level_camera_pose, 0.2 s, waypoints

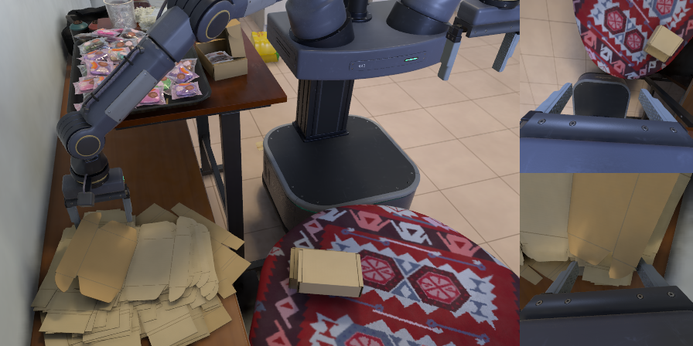R -333 657 594, -6 100 -1, -95 -6 -31, 92. L 396 351 696, 0 100 0, -96 0 -28, 110. Camera 1155, 0 66 75, 100 0 0
R417664399494600499405494469092 L599588424500600500404500472110

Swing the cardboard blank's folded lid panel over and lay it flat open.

R417669398494600499405494469092
